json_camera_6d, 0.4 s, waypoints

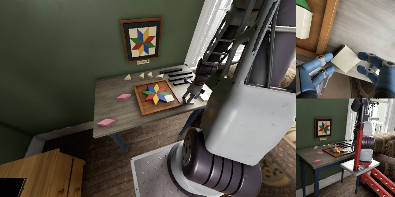R 284 8 673, 0 64 76, 77 -49 41, 56, tips 19 -36 136, 18 36 136, -18 35 136, -18 -36 136. Camera 541, 0 -64 -76
{"arm": {"position": [0.284, 0.008, 0.673], "rotation": [-0.636, -0.589, 0.498, 0.771, -0.487, 0.409], "gripper": 0.056, "thumb": [0.019, -0.036, 0.136], "index": [0.018, 0.036, 0.136], "middle": [-0.018, 0.035, 0.136], "ring": [-0.018, -0.036, 0.136]}}

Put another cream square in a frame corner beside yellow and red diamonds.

{"arm": {"position": [0.284, 0.014, 0.681], "rotation": [-0.637, -0.590, 0.497, 0.771, -0.488, 0.409], "gripper": 0.045, "thumb": [0.019, -0.032, 0.131], "index": [0.018, 0.028, 0.131], "middle": [-0.018, 0.028, 0.131], "ring": [-0.018, -0.028, 0.131]}}
